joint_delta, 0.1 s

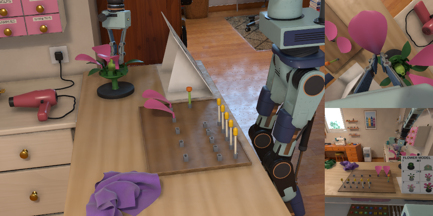R joints -3 57 -6 61 13 59 -73, 695 30 968, 7 11 -99, 91 -41 1, 12. Torso joints 438. Base. Camera 650 1708 1527, -6 -90 -42, -99 10 -7

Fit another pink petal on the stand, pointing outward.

R560549521396484563400488 B500500500
